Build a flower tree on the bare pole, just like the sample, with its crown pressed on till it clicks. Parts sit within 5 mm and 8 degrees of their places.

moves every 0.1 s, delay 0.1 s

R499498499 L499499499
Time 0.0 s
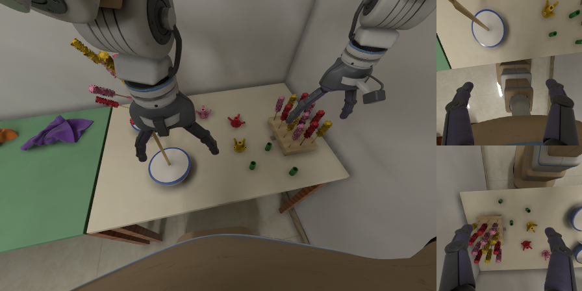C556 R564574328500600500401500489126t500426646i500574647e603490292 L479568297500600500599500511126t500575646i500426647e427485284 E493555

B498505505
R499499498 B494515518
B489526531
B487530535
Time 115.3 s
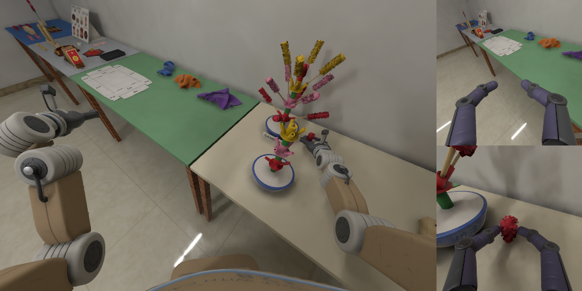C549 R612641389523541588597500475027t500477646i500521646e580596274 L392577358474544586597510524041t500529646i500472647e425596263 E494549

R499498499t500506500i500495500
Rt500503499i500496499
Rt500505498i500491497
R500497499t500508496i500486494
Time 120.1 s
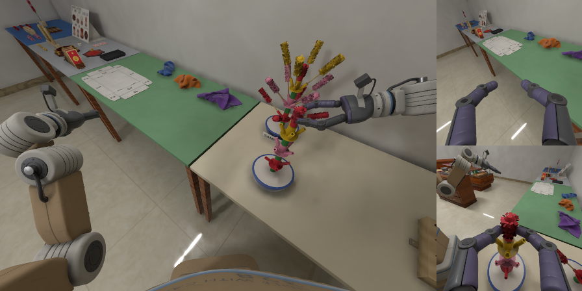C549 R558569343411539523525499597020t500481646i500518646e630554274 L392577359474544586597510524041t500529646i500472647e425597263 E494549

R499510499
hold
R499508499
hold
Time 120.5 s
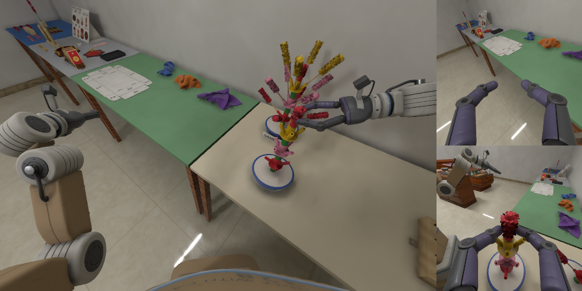C549 R558570344411538523525499597020t500482645i500518646e630554274 L392577359474544586597510524041t500529646i500472647e425596264 E494549

hold
R499505499t500517493i500475489
R499502499t500516494i500477491
R499500499499501499500t500515494i500478491
R499498498i500479492
R498497498t500514495i500480492
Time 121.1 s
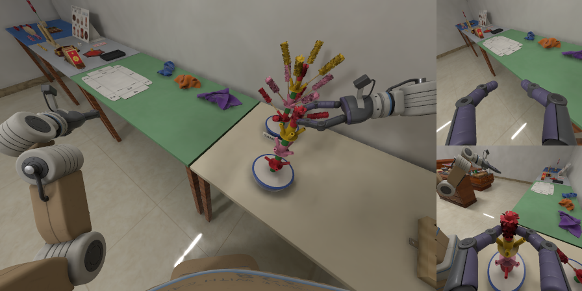C549 R558570343411539523525500597020t500481646i500518646e630554274 L392577359474544586597510524041t500529646i500472647e425596264 E494549

R498496499
Ri500480492
hold
hold
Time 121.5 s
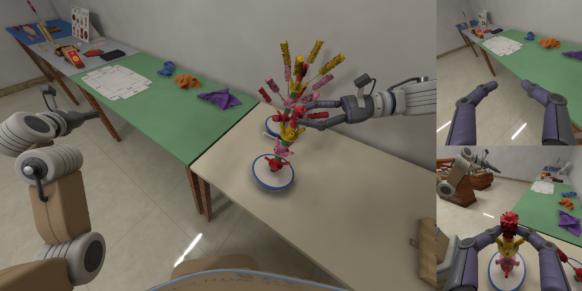C549 R558569343411540523525500597020t500481646i500518646e629554273 L392577358474544586597510524041t500529646i500472647e425596263 E494549

Rt500510497i500485495 L505493503503498502500
R499498499t500503499i500495499 L511488505506497505500
Rt500499500i500501500 L512489497509499507500
Rt500497500i500503500 L512489487512502506500e504513476
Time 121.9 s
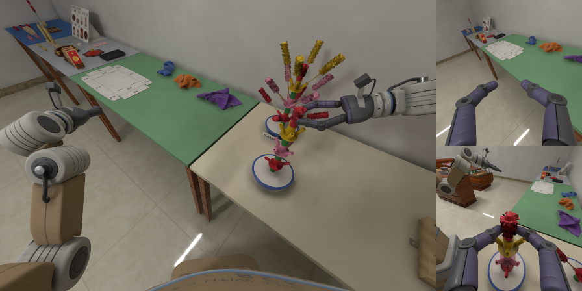C549 R558569343411540523526500597022t500480646i500519646e630554273 L394574360470538587595513527041t500529646i500472647e417596262 E494549

R498499498t500496500i500505500 L509490479514504505500e512519462
Rt500491500i500509500 L505493474514506503500
L502497475512507502500
R501497498t500496500i500505500 L502499479509506502500
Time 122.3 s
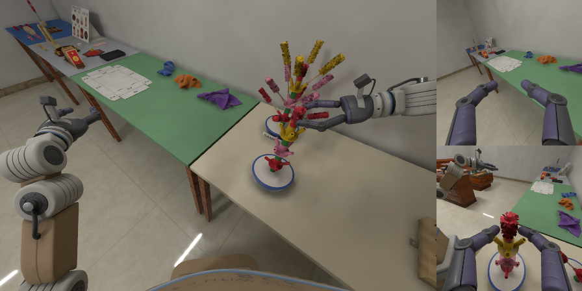C549 R558569343411539524526500597035t500473646i500525646e630554273 L398571352474519594596514524041t500529646i500472647e419603248 E494549

R509490497 L501500488505504501500
R518482495
R521474497502502501500
R517471501505504502500
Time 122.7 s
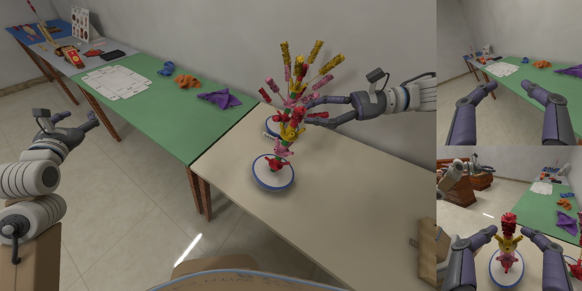C549 R563564342411539524526500597041t500471646i500528646e631551272 L399571348478513597597514520041t500529646i500472647e415604238 E494549

R502474511509508503500
R486478520512511504500
R479481526514513505500
R477481527514513505500
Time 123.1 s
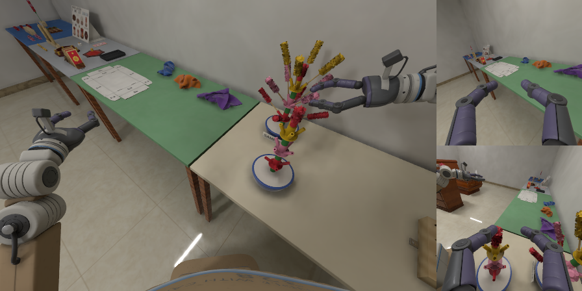C549 R563554349414531540538488592041t500471646i500528646e632551270 L399571348478513597597514520041t500529646i500472647e415604238 E494549

R476480526514514505500
R475480524513515505500
R473480522513516505500
R472480521512516505500
